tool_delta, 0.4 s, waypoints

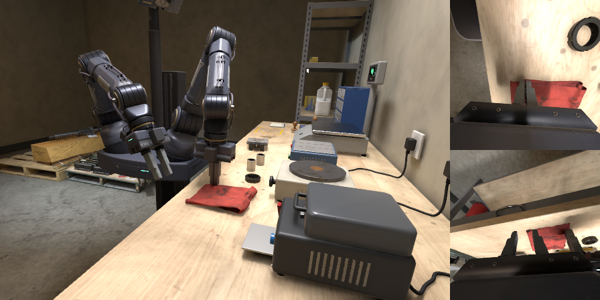R -160 250 646, 43 86 -27, 48 4 88, 31. L -21 301 725, 0 100 1, 93 0 -36, 2. Camera 321, 1 27 96, 100 -3 0

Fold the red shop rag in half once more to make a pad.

R500500500 L499494500499500499520
